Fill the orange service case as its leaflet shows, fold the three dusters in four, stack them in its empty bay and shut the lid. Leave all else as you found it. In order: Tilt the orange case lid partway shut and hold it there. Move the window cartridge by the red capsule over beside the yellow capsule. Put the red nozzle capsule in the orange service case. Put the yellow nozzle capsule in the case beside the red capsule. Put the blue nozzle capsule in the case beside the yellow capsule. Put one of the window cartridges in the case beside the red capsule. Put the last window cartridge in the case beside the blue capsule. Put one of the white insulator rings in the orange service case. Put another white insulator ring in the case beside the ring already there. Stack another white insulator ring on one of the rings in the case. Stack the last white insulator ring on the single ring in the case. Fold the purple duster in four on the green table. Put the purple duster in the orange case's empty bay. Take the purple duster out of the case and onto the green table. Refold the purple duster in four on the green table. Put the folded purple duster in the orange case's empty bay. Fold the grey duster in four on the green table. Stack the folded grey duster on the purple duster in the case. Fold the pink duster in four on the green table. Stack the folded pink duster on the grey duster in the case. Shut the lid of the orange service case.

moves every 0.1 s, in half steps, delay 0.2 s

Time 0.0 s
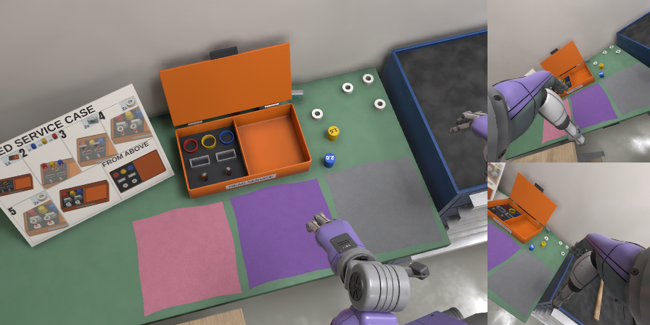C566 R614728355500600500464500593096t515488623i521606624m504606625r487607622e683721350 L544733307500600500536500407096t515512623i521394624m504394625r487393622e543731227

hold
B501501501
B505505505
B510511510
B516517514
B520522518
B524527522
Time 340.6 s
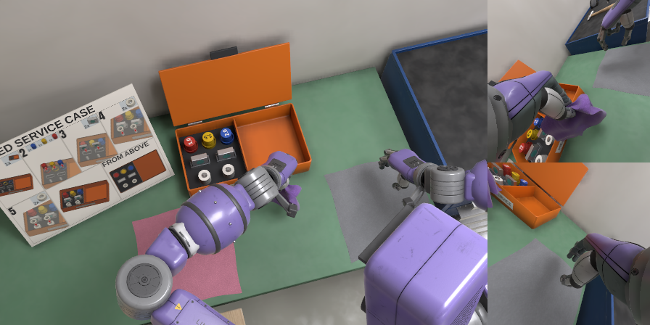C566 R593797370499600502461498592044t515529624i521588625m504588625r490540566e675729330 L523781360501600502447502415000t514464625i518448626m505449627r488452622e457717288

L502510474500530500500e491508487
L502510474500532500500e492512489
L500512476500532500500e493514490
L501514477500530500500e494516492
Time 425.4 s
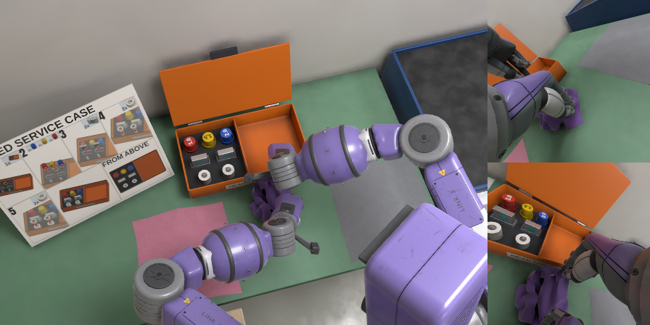C566 R519799376500599489501511599000t516539625i523550626m508548625r490543555e589719357 L529814349501600502475502403000t514458624i521448626m504450625r488449622e460739291

L502492499505524511500t500520500i501487499m500483501r500482501
L500494500505524511500i500483500m500487499r500488499
L499496498505524511500i499490499m500490499r500492499
L498500497507524510500t501504500r500496499
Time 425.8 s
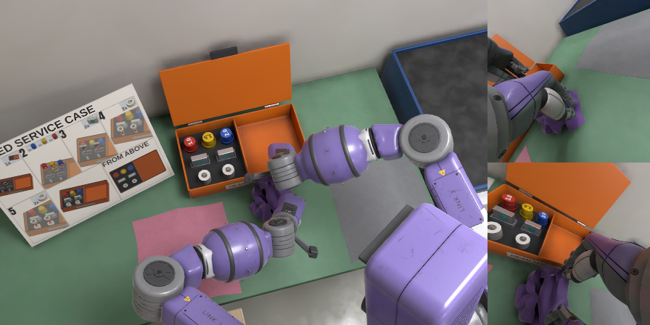C566 R519799376500599489501511599000t516539625i523550626m508548625r490543555e589719357 L529812349495600506462504407019t514471625i522438626m504436626r487434623e460736292

L496504498507524510500
L496506498506524508500
L496506498507524507500
L495508496509524509500
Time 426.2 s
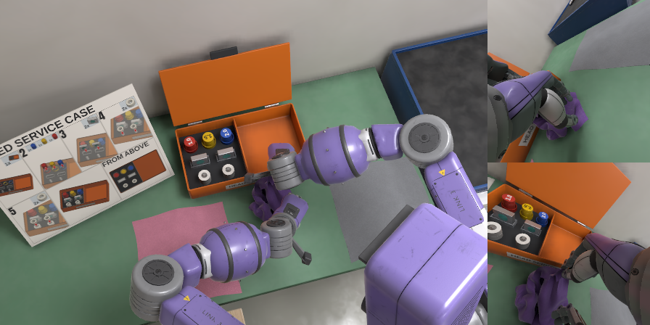C566 R519799376500599489501511599000t516539625i523550626m508548625r490543555e589719357 L528813349489599512446505416033t515478624i521430625m504429625r487429621e459734291

L495508496509524509500e497490500
L495506496507522507500
L496504498503514505500
hold
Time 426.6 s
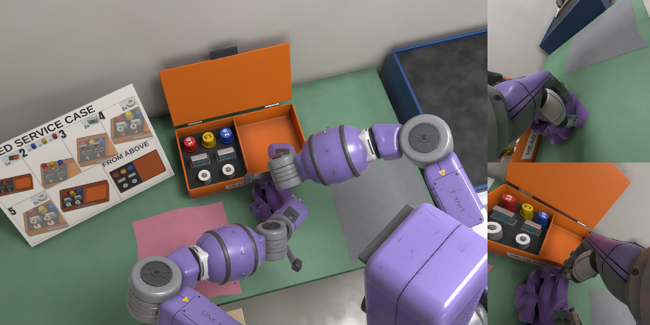C566 R519800376500599489501511599000t516539625i523550626m508548625r490543555e589719357 L527814349486597520432506427033t515478624i521430625m504429625r487429621e458732291

hold
hold
L502510503
L501520504
L500522503
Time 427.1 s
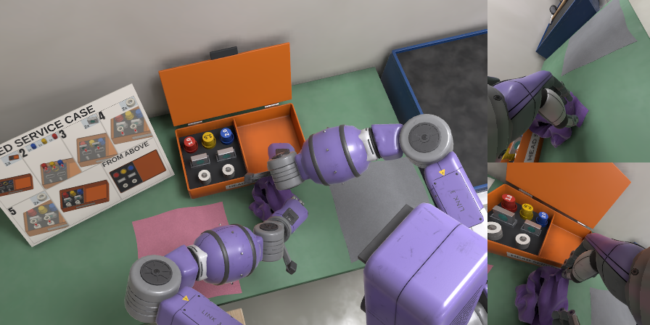C566 R519799376500599489501511599000t516539625i523550626m508548625r490543555e589719357 L527814349485596522429505430033t515478624i521430625m504429625r487429621e458732291

L500518500
L500512500
L500510500
L500508500
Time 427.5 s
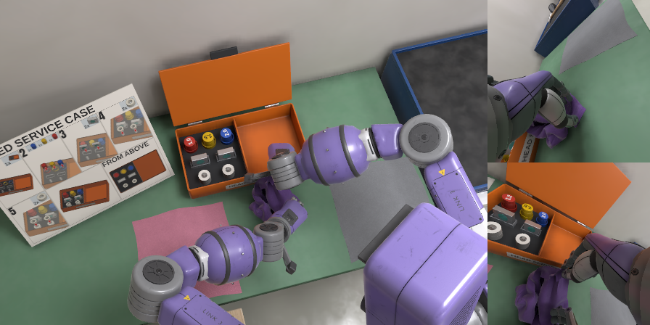C566 R519799376500599489501511599000t516539625i523550626m508548625r490543555e589719357 L527819349486597522429505430033t515478624i521430625m504429625r487429621e459736291

L500508500
Lt500499500
hold
hold
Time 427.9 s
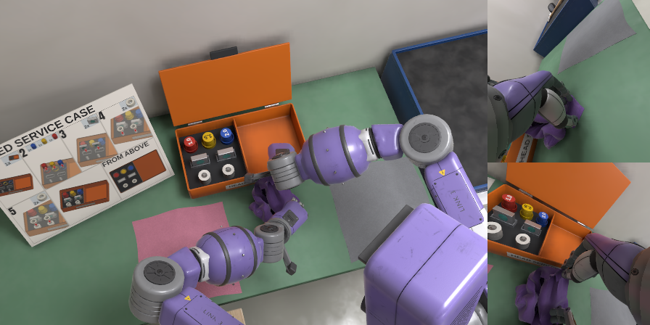C566 R519799376500599489501511599000t516539625i523550626m508548625r490543555e589719357 L527819349485596522429505430034t514478624i521430625m504429625r487429621e459736291

Lt501495500i500504500m500504500r500505500
hold
Li500504500m500504500r500505500
Lt501494500i500504500m500504500r500505500
Li500504500m500504500r500505500
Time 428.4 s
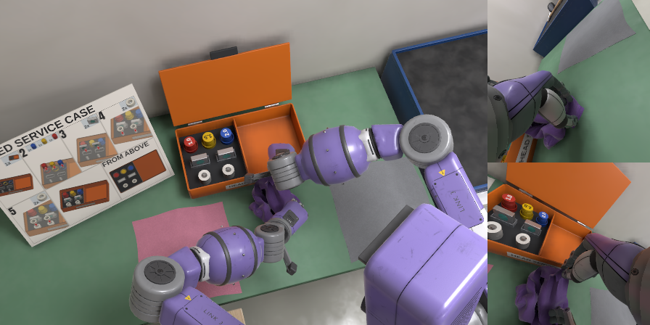C566 R519799376500599489501511599000t516539625i523550626m508548625r490543555e589719357 L527819349485596522429505430029t514477624i521433625m504433625r487433621e459736292

Lt501494500i500504500m500504500r500505500
Lt502493500i500504500m500504500r500505500
Li500504500m500504500r500505500
Lt502493499i500504500m500504500r500505500
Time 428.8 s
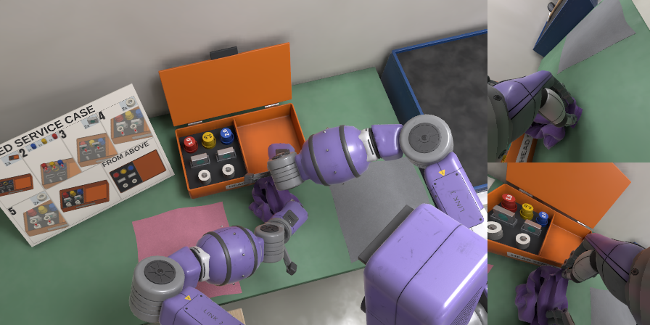C566 R519799376500599489501511599000t516539625i523550626m508548625r490543555e589719357 L527819349485596522429505430022t513474625i521437625m504437625r487439621e459736292

Lt502492499i500505500m500505500r500505500
Li500505500m500505500r500505500
Lt501495500i500505500m500505500r500505500
Lt500496500i500505500m500505500r500505500
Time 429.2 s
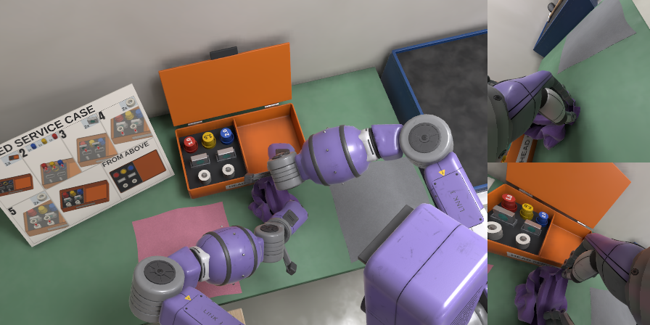C566 R519799376500599489501511599000t516539625i523550626m508548625r490543555e589719357 L527819349486596522429505430010t514467624i521442625m504442625r487445622e459736291

Lt500496500i500505500m500505500r500505500
Lt500495500i500506499m500505500r500504500
Lt501494500i500507499m500506500
Lt501494500m500505500
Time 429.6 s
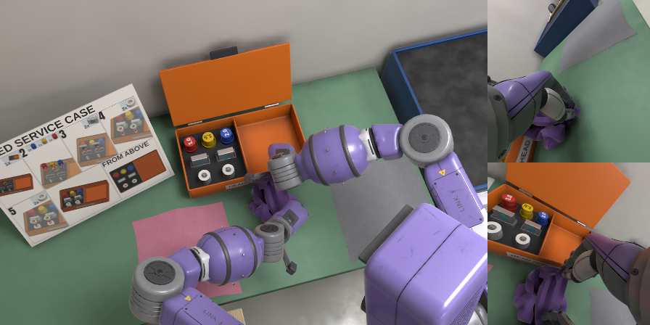C566 R519799376500599489501511599000t516539625i523550626m508548625r490543555e589719357 L527819349486596522429506430001t514463625i521446626m504447626r487451622e459736291

Lt501493500i500504499
Lt500492499
Lt501494499i500501500m501504498
Lt501491496i499505498m501506497
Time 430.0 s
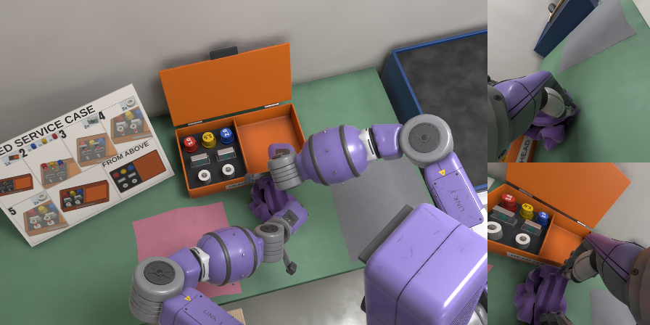C566 R519799376500599489501511599000t516539625i523550626m508548625r490543555e589719357 L527819349486596522429506430000t514460626i521450625m503450627r487453622e459736291

Lt502487495i499507497m501507496
Lt502486495
hold
hold
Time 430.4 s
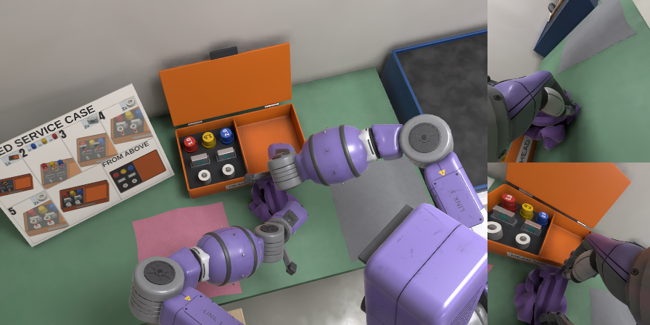C566 R519799376500599489501511599000t516539625i523550626m508548625r490543555e589719357 L527819349486596522429506430000t514460625i521453624m504450627r487453622e459736291

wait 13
L497498500t503481493i499507497m501508496
L497490500t503479492i499508497
L500482500t503481493i499507497
L500480500t502487496i499504499m500506497
L500478500t502488496i499503499
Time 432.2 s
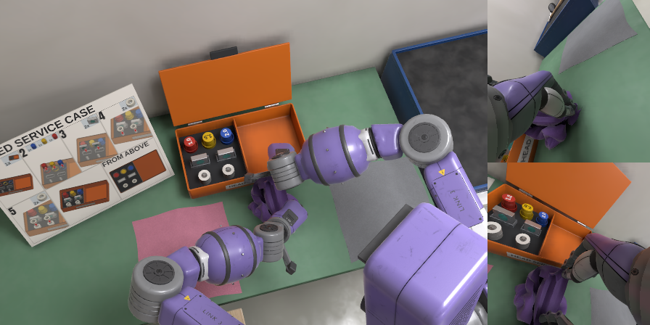C566 R519799376500599489501511599000t516539625i523550626m508548625r490543555e589719357 L527817349485596522429505430000t514460625i521453624m504450627r487453622e459735291

L500480500
L500488500
hold
hold
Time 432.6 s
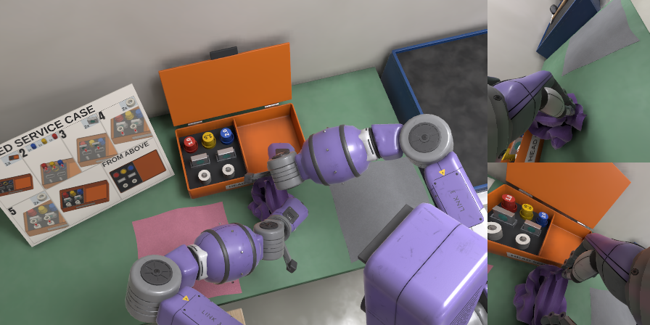C566 R519799376500599489501511599000t516539625i523550626m508548625r490543555e589719357 L527814349485596522429505430000t514460625i521452625m504450627r487453622e458732291

hold
hold
hold
hold
hold
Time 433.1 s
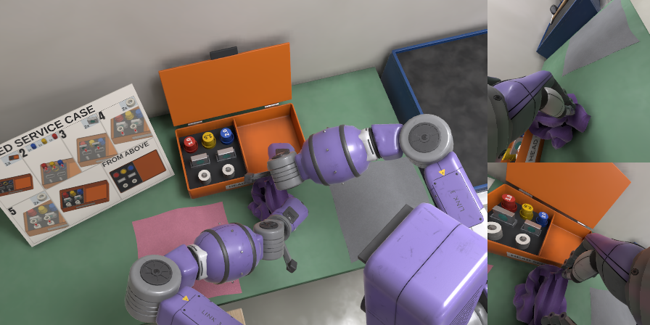C566 R519799376500599489501511599000t516539625i523550626m508548625r490543555e589719357 L527814349485596522429505430000t514459625i521451625m504450627r487453622e458732291

hold
hold
hold
hold
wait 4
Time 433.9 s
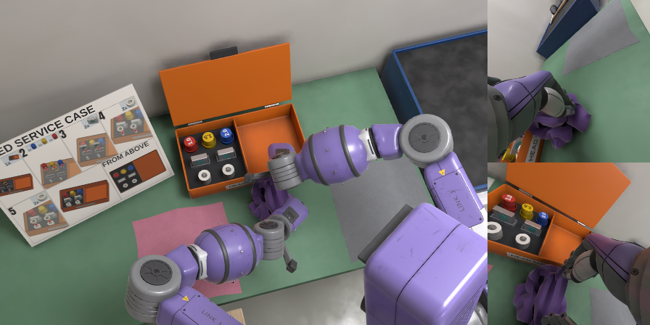C566 R519799376500599489501511599000t516539625i523550626m508548625r490543555e589719357 L527814349486596522429505430000t514459625i521451625m504450627r487453622e458732291

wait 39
L498490497
L495480496
L494474495e495472493
L493476493
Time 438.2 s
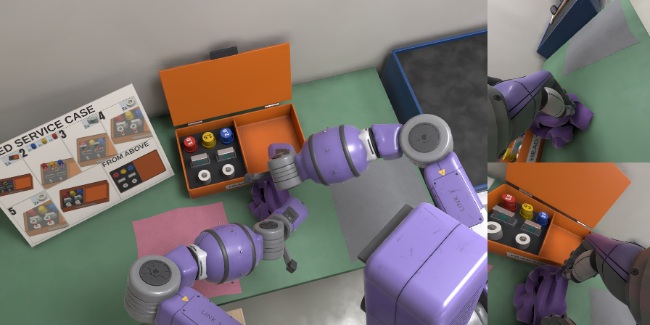C566 R519799376500599489501511599000t516539625i523550626m508548625r490543555e589719357 L526811349485596522429505430000t515459625i521451625m504451627r487453622e458730290

L494476495
L494480495
L497486495
R500500500
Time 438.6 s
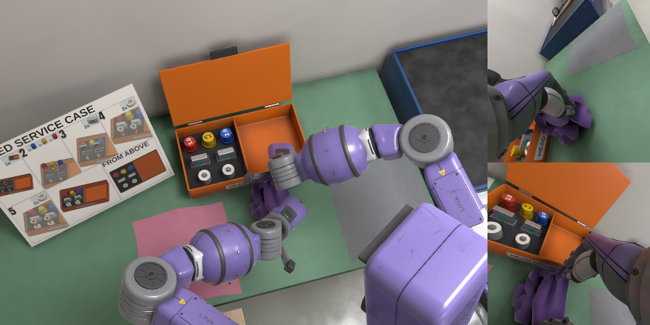C566 R519799376500599489501511599000t516539625i523550626m508548625r490543555e589719357 L525806347486596522429505430000t515459625i521451625m504451627r487453622e457725288

L498500501
hold
hold
hold
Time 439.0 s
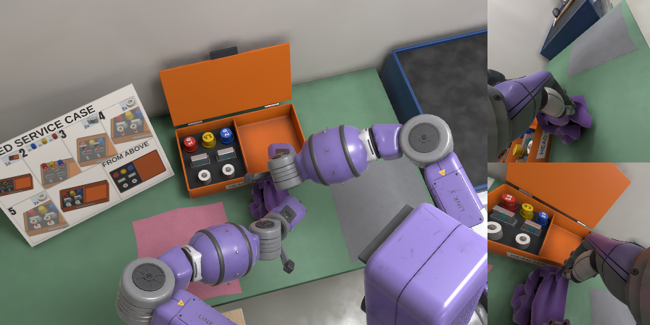C566 R519799376500599489501511599000t516539625i523550626m508548625r490543555e589719357 L525806347486597522429505430000t515459625i521451625m504451627r487453622e456725288

hold
hold
hold
hold
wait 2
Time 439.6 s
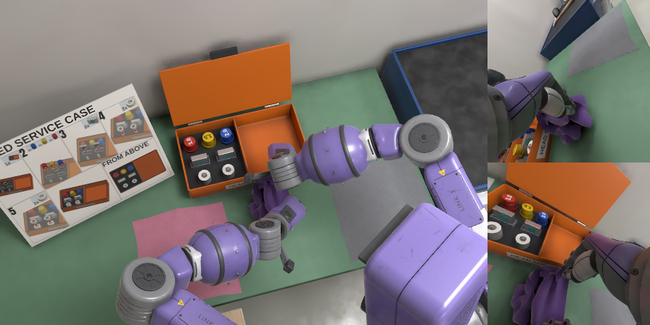C566 R519799376500599489501511599000t516539625i523550626m508548625r490543555e589719357 L525806347486596522429505430000t515459625i521451625m504451627r487453622e456725288

hold
hold
hold
hold
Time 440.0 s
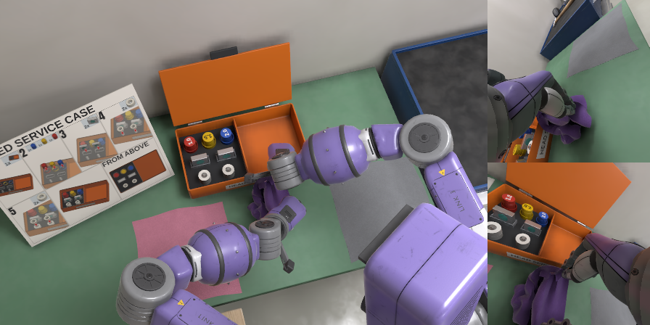C566 R519799376500599489501511599000t516539625i523550626m508548625r490543555e589719357 L525806347486596522429505430000t515459625i521451625m504451627r487453622e456725288

hold
hold
hold
hold
hold
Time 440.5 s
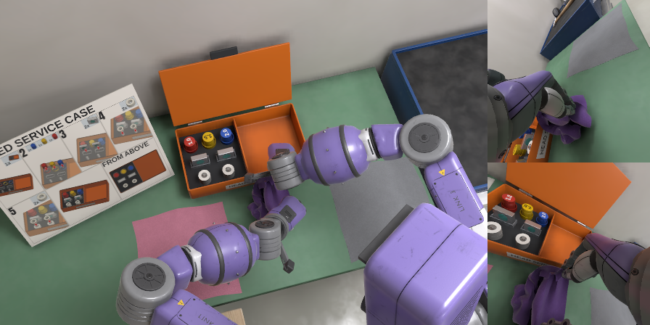C566 R519799376500599489501511599000t516539625i523550626m508548625r490543555e589719357 L525806347486596522429505430000t515459625i521451625m504450627r487453622e456725288

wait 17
R504490499500490500500 L492490499497504500500
R510480500503480500500 L483480497493508497500
R511474502504474502500 L479474498492512496500
R513478501503474500500e532476504 L479474498492512496500e497454485
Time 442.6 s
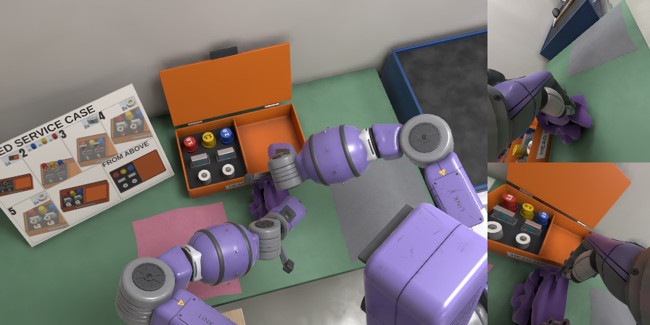C566 R520798376501599489497511599000t516539625i523550626m508548625r490543555e591717357 L524805347486597521428505431000t515459625i521451625m504451627r487453622e456721287

R511478502501474502500 L478474501492510496500e501458487
R511476502501474502500 L480474502494510495500e507452493
R513476501503474500500 L482474503495512496500e514444500
R513478501503474500500 L483474504493512497500e526434509
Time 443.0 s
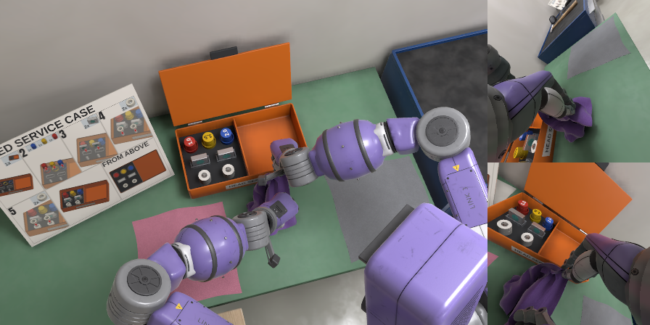C566 R522793377501600492478508597000t515539625i523550626m508548625r490543555e598713358 L519800347491598517423503437000t515459625i521451625m504451627r487453622e456711284

R512480499501476502500 L485476506494510499500e526442509
R510478500501476502500 L483474510497508500500e504476492
R510480500503476500500 L485478506496508498500
R510480500503476500500 L485476506494510499500
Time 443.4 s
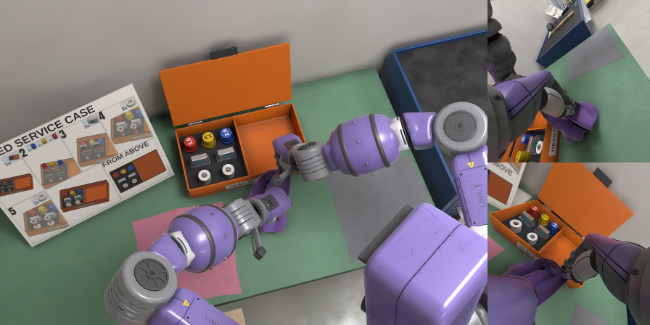C566 R525788377502600494458506591000t515539625i523550626m508548625r490543555e605710358 L515793348494599514418503444000t515459625i521451625m504451627r487453622e460701284

R509476499501474502500 L485474506494512499500e469550470
R512480499501474502500 L483474507496512498500
R512480499501474502500 L483474507496510498500
R512480499500474500500 L485474506496510498500
